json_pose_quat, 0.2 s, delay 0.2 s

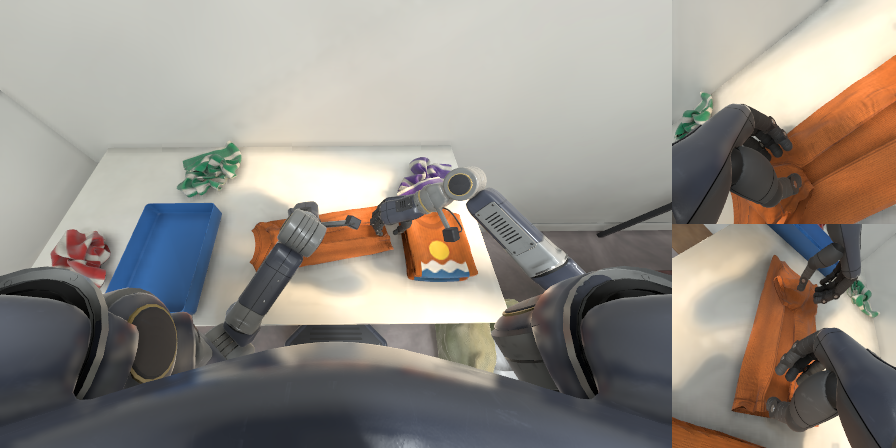R 377 -149 88, 0 0 -100, 6 100 0, 27, tips 15 26 124, 21 68 125, 4 68 125, -12 69 121, -27 71 109. L 384 63 90, -1 0 -100, -99 -15 1, 28, tips 15 -25 124, 21 -68 125, 4 -68 125, -13 -69 122, -28 -70 109. Base. Head 0 62. Camera 97 -1 660, 47 0 -88, 0 -100 0
{"right": {"position": [0.377, -0.149, 0.088], "rotation": [0.000, -0.030, -1.000, -0.001], "gripper": 0.027, "thumb": [0.015, 0.026, 0.124], "index": [0.021, 0.068, 0.125], "middle": [0.004, 0.068, 0.125], "ring": [-0.012, 0.069, 0.121], "little": [-0.027, 0.071, 0.109]}, "left": {"position": [0.384, 0.063, 0.090], "rotation": [0.001, 0.760, -0.650, -0.003], "gripper": 0.028, "thumb": [0.015, -0.025, 0.124], "index": [0.021, -0.068, 0.125], "middle": [0.004, -0.068, 0.125], "ring": [-0.013, -0.069, 0.122], "little": [-0.028, -0.070, 0.109]}, "base": [0.000, 0.000, 0.000], "head": [-0.001, 1.081]}

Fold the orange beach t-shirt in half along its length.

{"right": {"position": [0.375, -0.150, 0.085], "rotation": [0.002, -0.006, -1.000, -0.001], "gripper": 0.028, "little": [-0.027, 0.070, 0.109]}, "left": {"position": [0.403, 0.041, 0.094], "rotation": [0.001, 0.664, -0.747, 0.000], "middle": [0.004, -0.069, 0.125], "little": [-0.028, -0.071, 0.109]}}
